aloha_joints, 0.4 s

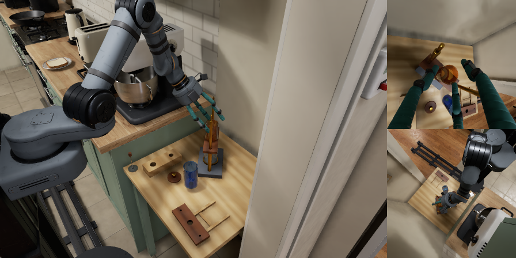R joints 15 -47 43 116 106 -37 64, 640 39 237, 48 -32 -81, 67 -47 58, 70. Torso joints 880. Base. Camera 184 -699 890, 35 70 -62, 89 -46 -1
[0.271, -0.825, 0.749, 2.033, 1.852, -0.653, 1.113, 0.54, 0.880, 0.000, 0.000, 0.000]

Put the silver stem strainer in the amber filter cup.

[0.199, -0.796, 0.617, 2.116, 1.975, -0.683, 1.034, 0.54, 0.879, 0.000, 0.000, 0.000]
